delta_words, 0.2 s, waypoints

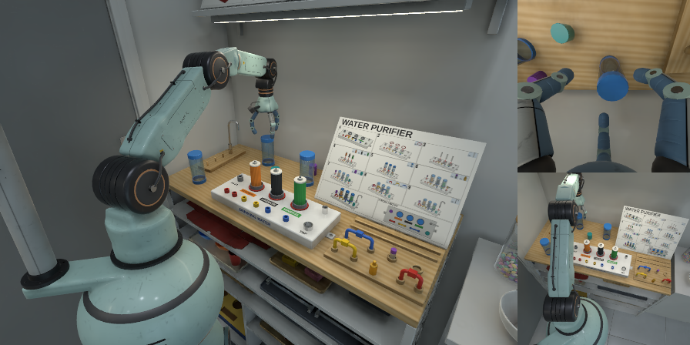R 14 427 1140, 0 100 -1, -32 1 95, 91, tips 0 -54 147, 46 27 147, -46 27 147. Base. Camera 591, -3 48 88, 100 5 0

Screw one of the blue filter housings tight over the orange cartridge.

R left 5 down 2 away 19 tipaway 1 open 1t500499500i500500500m499501500 B500500500
